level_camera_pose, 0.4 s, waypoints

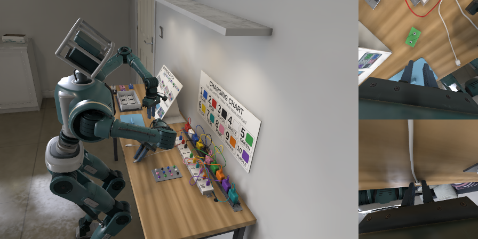R -161 892 1159, -50 69 -52, 72 1 -69, 18. L -117 786 1438, 0 100 -1, -57 0 -82, 26. Base. Camera 910, 3 49 87, 100 -6 0
R460723540450569448572501431018 L471696609500600499443500418026 B500500500

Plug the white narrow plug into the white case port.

R460724540450569448572501431018 L471697609
